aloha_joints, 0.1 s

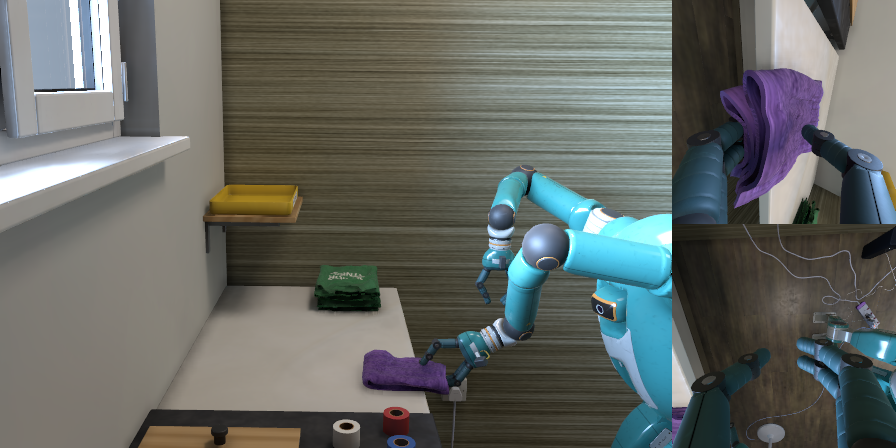R joints 124 91 -95 137 -79 76 69, 363 -240 113, 0 0 -100, -100 -1 0, 29, tips 0 -24 145, 12 22 147, -12 22 147. L joints 128 32 -128 113 -155 74 142, 586 54 30, 87 0 -50, 50 0 87, 39, tips 0 28 145, 12 -28 146, -12 -28 146. Torso joints 406. Base. Camera 826 1517 702, -1 -98 -21, -100 0 1
[2.228, 0.558, -2.234, 1.976, -2.703, 1.291, 2.472, 0.31, 0.000, 0.028, 0.145, 0.012, -0.028, 0.146, -0.012, -0.028, 0.146, 2.161, 1.582, -1.666, 2.383, -1.373, 1.333, 1.202, 0.23, 0.000, -0.024, 0.145, 0.012, 0.022, 0.147, -0.012, 0.022, 0.147, 0.406, 0.000, 0.000, 0.000]

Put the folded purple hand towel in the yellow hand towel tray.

[2.223, 0.556, -2.234, 1.976, -2.706, 1.297, 2.475, 0.25, 0.000, 0.025, 0.145, 0.012, -0.023, 0.146, -0.012, -0.024, 0.146, 2.161, 1.582, -1.666, 2.383, -1.373, 1.332, 1.202, 0.23, 0.000, -0.024, 0.145, 0.012, 0.022, 0.147, -0.012, 0.022, 0.147, 0.406, 0.000, 0.000, 0.000]
